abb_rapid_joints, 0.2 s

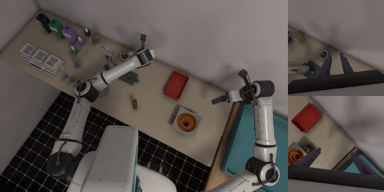R joints 89 46 -68 71 -97 100 -6, 585 -333 137, 15 9 -98, 49 -87 0, 128. L joints 82 15 -69 63 -142 92 70, 708 194 105, 52 32 -79, 50 -86 -2, 36. Torso joints 311. Camera 158 -24 992, 33 11 -94, 34 -94 1
T_ROB_R: MoveAbsJ [89.2,45.9,-67.7,71.0,-96.6,100.3,-5.5], vmax, fine, tool0;
T_ROB_R: g_MoveTo 127.8;
T_ROB_L: MoveAbsJ [81.6,15.3,-68.7,63.4,-142.5,92.0,69.6], vmax, fine, tool0;
T_ROB_L: g_MoveTo 35.8;
Set_torso [311.1];

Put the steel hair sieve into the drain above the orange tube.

T_ROB_R: MoveAbsJ [89.3,45.9,-67.7,71.0,-96.6,100.4,-5.5], vmax, fine, tool0;
T_ROB_L: MoveAbsJ [80.9,20.4,-73.0,66.9,-144.6,91.8,77.6], vmax, fine, tool0;
